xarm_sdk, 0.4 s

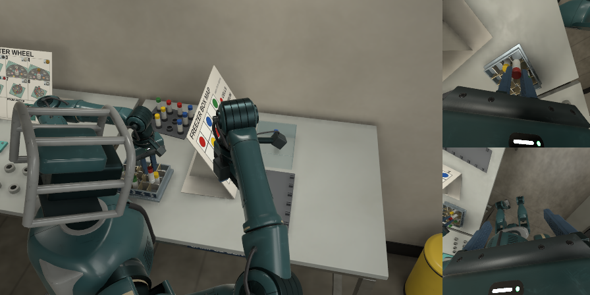R 328 -128 447, 0 0 -100, 0 -100 0, 110. L 268 344 135, 0 0 -100, -100 -5 0, 19. Base. Camera 37 -637 1122, 33 66 -68, 88 -47 -2
right.set_servo_cartesian([328.2, -128.4, 446.7, -180.0, 0.0, 0.0])
right.set_gripper_position(850)
left.set_servo_cartesian([268.4, 343.6, 134.8, -179.9, 0.1, -87.1])
left.set_gripper_position(144)
base.move(0.0, 0.0, 0.0)

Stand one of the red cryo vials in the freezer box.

left.set_servo_cartesian([268.6, 343.4, 99.4, -179.9, 1.1, -87.1])
left.set_gripper_position(98)
base.move(0.1, -0.1, 0.0)
